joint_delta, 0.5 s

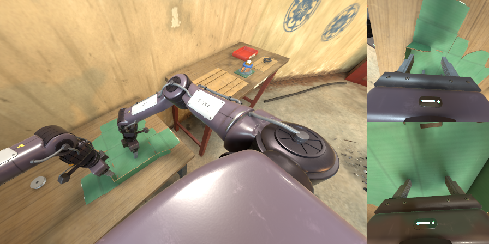R joints 81 5 -123 60 -43 16 63, 541 9 17, 0 26 -97, -100 0 0, 89. L joints 90 33 -110 98 -69 -5 77, 469 135 114, 5 0 -100, 97 23 5, 71. Torso joints 780. Base. Head -38 53. Camera 109 -46 703, 48 -37 -80, -61 -79 0

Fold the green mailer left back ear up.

R478487490472512504490501 L444470547251486576714479 T503
